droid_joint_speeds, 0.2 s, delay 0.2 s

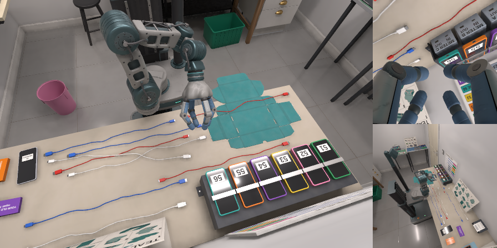R joints 22 -123 -14 135 77 45 24, 440 107 1028, 72 -10 -69, 69 23 69, 40, tips 0 -26 158, 32 0 158, 0 33 158, -32 0 158. Torso joints 519. Base. Camera 779 -64 1668, -47 17 -86, 29 96 2

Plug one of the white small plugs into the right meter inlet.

[0.28, -0.05, 0.18, -0.07, -0.13, -0.05, 0.47, 0.95, 0.000, 0.038, -0.013, -0.039, 0.000, -0.022, 0.000, -0.039, -0.022, 0.039, 0.000, -0.022, 0.000, 0.000, 0.000, 0.00]
